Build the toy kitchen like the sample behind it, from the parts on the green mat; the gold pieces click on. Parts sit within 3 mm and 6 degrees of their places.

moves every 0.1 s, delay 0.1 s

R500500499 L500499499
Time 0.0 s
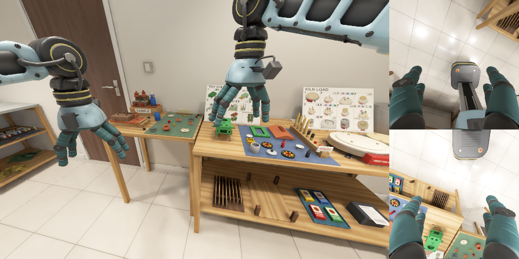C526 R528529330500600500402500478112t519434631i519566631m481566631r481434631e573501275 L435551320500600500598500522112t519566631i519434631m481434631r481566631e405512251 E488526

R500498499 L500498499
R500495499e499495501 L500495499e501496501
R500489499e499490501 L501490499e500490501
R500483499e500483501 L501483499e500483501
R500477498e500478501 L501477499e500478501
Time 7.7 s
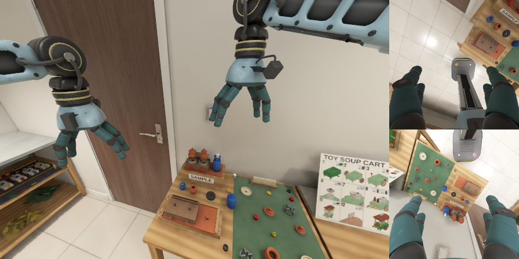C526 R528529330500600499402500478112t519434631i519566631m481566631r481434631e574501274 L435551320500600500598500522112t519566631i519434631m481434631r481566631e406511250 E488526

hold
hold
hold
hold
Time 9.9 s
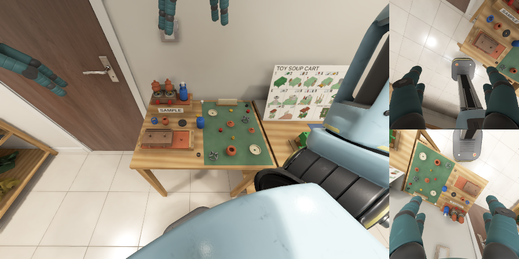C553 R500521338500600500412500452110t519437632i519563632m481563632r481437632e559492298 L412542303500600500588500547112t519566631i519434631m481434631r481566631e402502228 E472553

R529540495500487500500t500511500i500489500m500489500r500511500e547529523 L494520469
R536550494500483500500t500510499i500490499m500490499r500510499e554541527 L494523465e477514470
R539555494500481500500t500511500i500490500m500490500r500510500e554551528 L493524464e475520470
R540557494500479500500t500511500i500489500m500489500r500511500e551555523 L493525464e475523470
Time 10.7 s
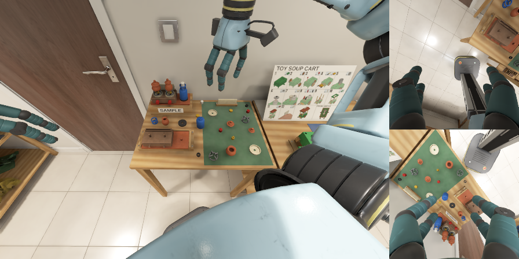C553 R525558336499600500444500417061t519462631i519539631m481539631r481461631e592522309 L406559279500600500588500547112t519566631i519434631m481434631r481566631e387515207 E472553

R538555494500476499500t500510499i500488499m500488499r500512499 L492525463e485533470
R538555494499476499500t500501500i500499500m500499500r500501500 L492526464e486536471
R537554495500475499500i500500499m500500499r500500499 L492526464
R537554494500475499500i500504500m500504500r500496500 L492525463
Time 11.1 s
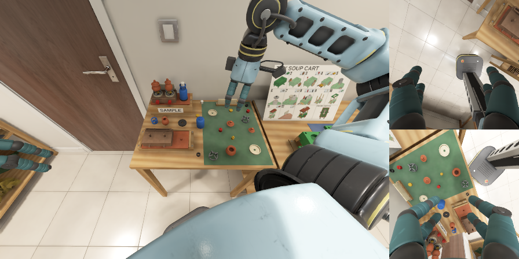C553 R536574334500600500467500406054t519465631i519535631m481535631r481465631e604541305 L404567268500600500588500547112t519566631i519434631m481434631r481566631e382527196 E472553

R537554494500476499500i500502500m500502500r500498500e523554471 L492525463
R537555494500476499500e519547465 L492525463
R538555494500476499500e519536458 L492525463
R539556494500476499500e517527454 L492525464
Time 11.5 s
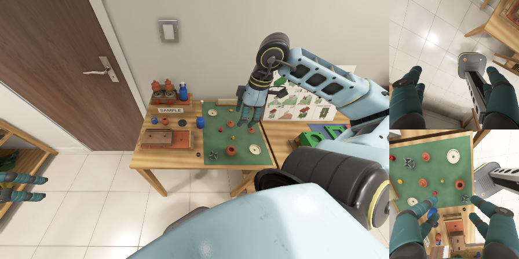C553 R550595333499600500499500400058t519463631i519537631m481537631r481463631e611558293 L401577255500600501588500547112t519566631i519434631m481434631r481566631e381542185 E472553

R540557494501476499500e515519451 L493523466
R540557495501476499500e511514454 L494520471
R540558495501477499500e508511456 L496513480e508522484
R539559495501478499500e505509461
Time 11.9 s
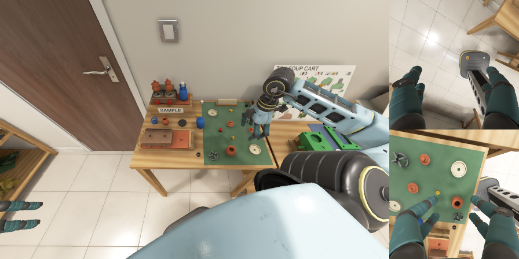C553 R561612332499600500523500403058t519463631i519537631m481537631r481463631e615564278 L399583247500600501588499547112t519566631i519434631m481434631r481566631e384556177 E472553

R538559495500479499500e504506466
R536558496500481499500
R528551497501484499500
R520542497501488500500
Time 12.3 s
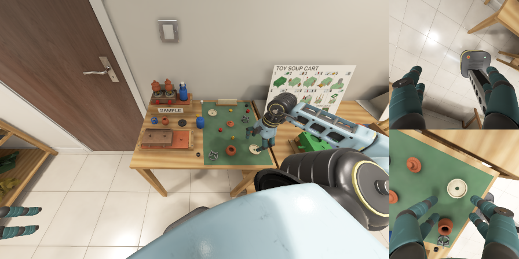C553 R573634330500600500546500411058t519463631i519537631m481537631r481463631e616566268 L398583246500600500588500547112t519566631i519434631m481434631r481566631e385556176 E472553

R511526498501493500500
hold
hold
hold
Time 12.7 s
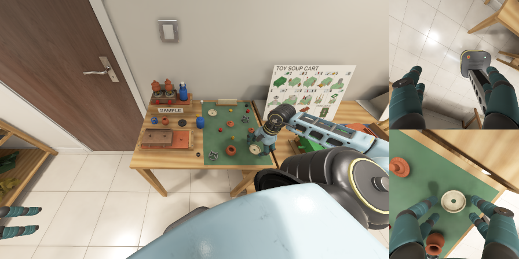C553 R576639330500600500550500413058t519463631i519537631m481537631r481463631e616565268 L398583246500600500588500547112t519566631i519434631m481434631r481566631e385556176 E472553

R500500500
hold
hold
hold
L500500498
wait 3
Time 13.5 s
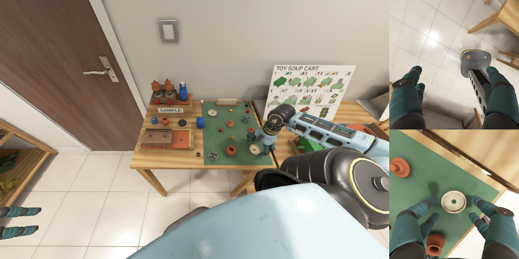C553 R575639330500600500549500413058t519463631i519537631m481537631r481463631e616565268 L398583245500600500588500547112t519566631i519434631m481434631r481566631e385556176 E472553

hold
R500507500e501493506
R500513500e502487510
R500516500e501486514
R500514500e500489513
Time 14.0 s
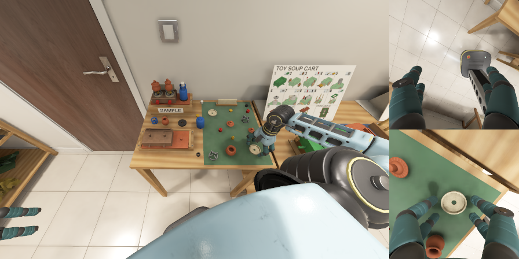C553 R575641330500600500550500413058t519463631i519537631m481537631r481463631e617562271 L398583245500600500588500547112t519566631i519434631m481434631r481566631e385556176 E472553

R500509500
hold
hold
hold
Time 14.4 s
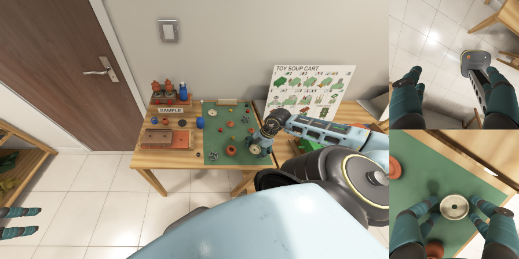C553 R575644330500600500549500413058t519463631i519537631m481537631r481463631e617560273 L398583245500600500588500547112t519566631i519434631m481434631r481566631e385556176 E472553

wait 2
R501501499t500512500i500488500m500488500r500512500
Re500497502
Rt500512500i500488500m500488500r500512500
Rm500489500r500506500
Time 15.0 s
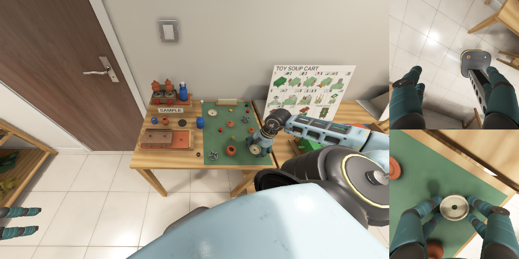C553 R576644330500600500549500413040t519473632i519529631m481529631r481472631e617559273 L398583245500600500588500547112t519566631i519434631m481434631r481566631e385556176 E472553

Rt500502499i500496499m500496499r500504499
Rt500505498i500491498m500491498r500509498
Rt500507498i500489497m500489497r500511497
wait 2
R500499500
R497487500500498500500e501496498
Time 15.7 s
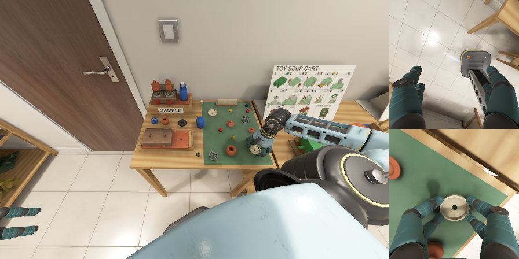C553 R576644330500600500549500413038t519474631i519528631m481528631r481473631e617559273 L398583245500600500588500547112t519566631i519434631m481434631r481566631e385556176 E472553

R492472500500496500500e501494497
R477462501500492500500e500493506
R461459502500489500500e497495520
R447464503500485500500e494498534
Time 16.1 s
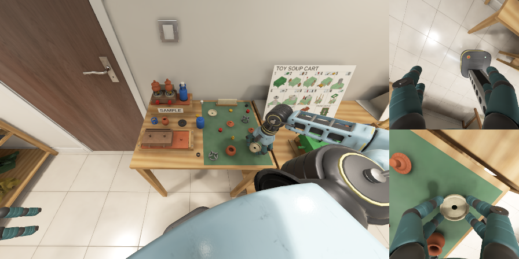C553 R569634331500600500556500417038t519474631i519528631m481528631r481473631e617557275 L398583245500600500588500547112t519566631i519434631m481434631r481566631e385556176 E472553

R439469504500484500500
R435475505500483500500
R434478505500482500500
R433481504500481501500
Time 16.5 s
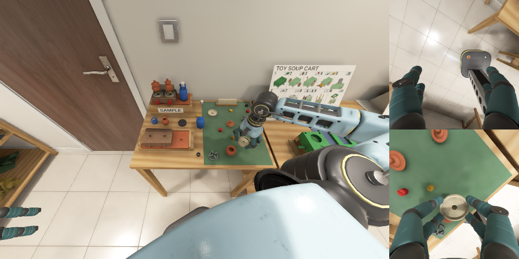C553 R548625332501600500571500429038t519474631i519528631m481528631r481473631e612555292 L398583245500600500588500547112t519566631i519434631m481434631r481566631e385556176 E472553

R432482504500481501500
R432484504500481501500
R432486504500481501500
R431487504500480501500e444480550
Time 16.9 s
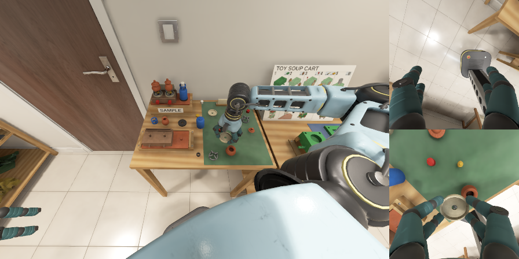C553 R529620334501600500583499444038t519474631i519528631m481528631r481473631e598549313 L399583245500600500588500547112t519566631i519434631m481434631r481566631e385556175 E472553

R431488504500480501500
R431488505500481501500
R431489505500481501500
R430491505500482501500
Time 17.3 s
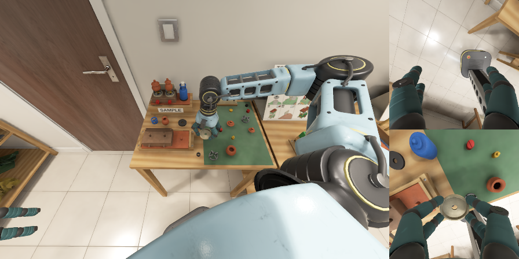C553 R506615335501600500593499464038t519474631i519528631m481528631r481473631e577543326 L399583245500600500588500547112t519566631i519434631m481434631r481566631e385556175 E472553

R430493504500482501500
R430495504500483501500
R431497504501484502500
R435503505501485502500
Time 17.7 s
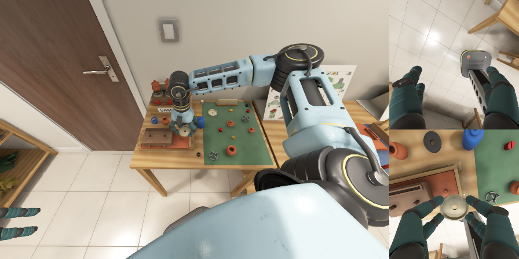C553 R483613337502600500599498484038t519474631i519528631m481528631r481473631e554543332 L399583245500600500588500547112t519566631i519434631m481434631r481566631e385556175 E472553

R443508504501487502500e444507499
R460515503500491501500e458508497
R478518502501495501500
R492515502
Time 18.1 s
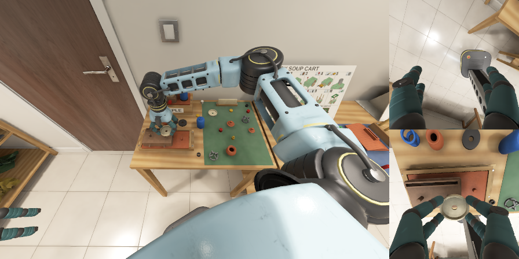C553 R465617338501600499600499498038t519474631i519528631m481528631r481473631e538545331 L399583245500600500588500547112t519566631i519434631m481434631r481566631e386556175 E472553

hold
hold
R501500500500500501500
R501500499
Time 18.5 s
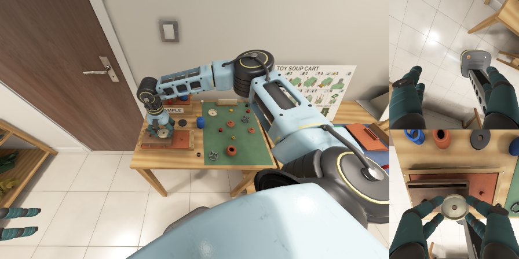C553 R463619338500600500600500499038t519474631i519528631m481528631r481473631e537546331 L399583245500600500588500547112t519566631i519434631m481434631r481566631e385556175 E472553

hold
R502501500
R502503501
R501504501
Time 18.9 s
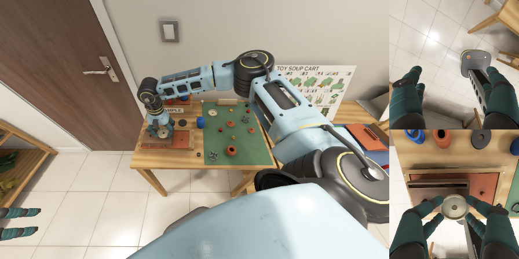C553 R463620338500600500600500499038t519474631i519528631m481528631r481473631e538546331 L399583245500600500588500547112t519566631i519434631m481434631r481566631e385556175 E472553

R501503501
R501503500
R501505500
R501507499
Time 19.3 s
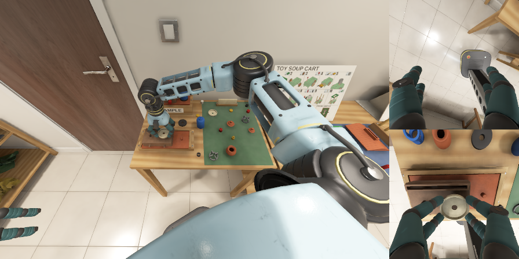C553 R463622339500600500600500499038t519474631i519528631m481528631r481473631e537547331 L399583245500600500588500547112t519566631i519434631m481434631r481566631e385556175 E472553

R501509499
R501510499
R502511500
R502510500
